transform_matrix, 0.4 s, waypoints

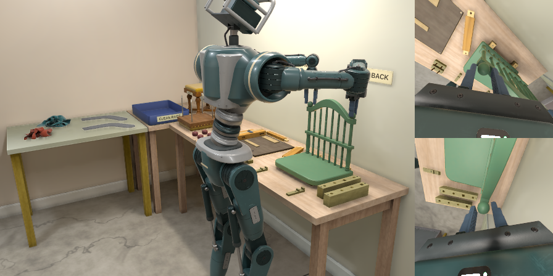R 565 -142 322, -2 1 -100, 90 43 -1, 33. L 565 134 323, 1 0 -100, 43 -90 0, 34. Base. Camera -763 -1311 765, 43 85 -31, 89 -46 -3
right matrix: -0.429 0.903 -0.018 0.565 0.903 0.429 0.008 -0.142 0.014 -0.013 -1.000 0.322; gripper: 0.033
left matrix: 0.900 0.435 0.010 0.565 0.435 -0.900 0.004 0.134 0.010 0.001 -1.000 0.323; gripper: 0.034
base: 0.000 0.000 0.000

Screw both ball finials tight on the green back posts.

right matrix: -0.974 0.225 -0.019 0.565 0.225 0.974 0.009 -0.142 0.020 0.005 -1.000 0.321
left matrix: 0.217 0.976 0.009 0.565 0.976 -0.217 0.003 0.135 0.005 0.009 -1.000 0.323
